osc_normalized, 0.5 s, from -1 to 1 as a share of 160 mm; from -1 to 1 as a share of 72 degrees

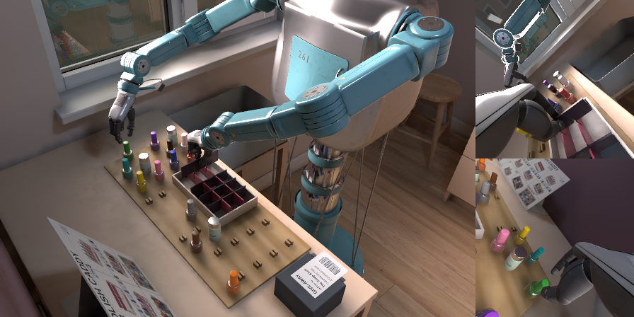R 536 -369 106, 5 1 -100, 92 39 5, 17, tips 15 24 125, 15 69 126, 7 43 74. L 414 -143 94, 3 -10 -99, -11 99 -10, 0, tips 15 -38 124, 17 -52 125, 7 -45 62. Base. Camera 947 677 922, -49 -59 -64, -78 63 1

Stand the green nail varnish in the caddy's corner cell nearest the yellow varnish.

[0.000, 0.000, 0.000, 0.000, 0.000, 0.000, 0.66, 0.000, 0.000, 0.000, 0.000, 0.000, 0.000, 0.000, 0.000, 0.000, 0.001, 0.004, -0.064, -0.013, 0.007, -0.004, 1.00, 0.000, 0.000, 0.000, 0.000, 0.000, 0.000, 0.000, 0.000, 0.000, 0.000, 0.000, 0.000]
